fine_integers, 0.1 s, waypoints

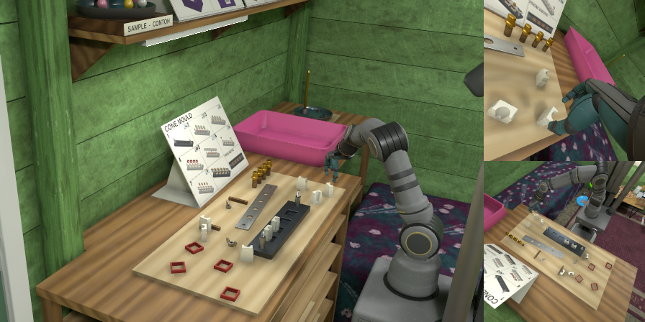R 410 -361 91, 1 0 -100, 68 -73 0, 29, tips 12 11 104, 12 68 105, 6 37 62. Base. Camera -1 1325 854, 38 -84 -39, -90 -43 5
41043,-36078,9149,29239,11444,102,2867,1213,1084,10439,1236,6753,10542,551,3668,6228,0,0,0

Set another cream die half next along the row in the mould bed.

40897,-36636,7955,29404,10972,-42,2883,1222,1071,10439,1238,6773,10544,552,3670,6239,12,41,-3
